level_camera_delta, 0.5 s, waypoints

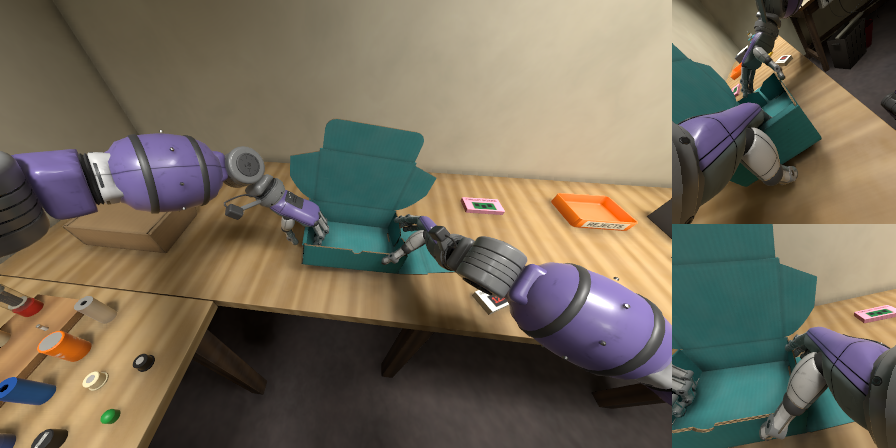R 135 408 341, -65 70 29, 42 0 91, 96, tips 14 -17 120, 23 111 121, 4 112 122, -12 112 118. L -74 425 352, 0 100 1, -100 0 2, 36, tips 15 -21 124, 21 -73 125, 4 -72 125, -12 -72 121. Base. Head 0 46. Camera 474, 0 72 69, 100 0 0

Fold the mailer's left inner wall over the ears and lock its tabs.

R496505499497501501500t501500501i478511491m507477502r500500500 L500523501500500500499t500500500i500500501m500499500r500501500 B500500500 E500500
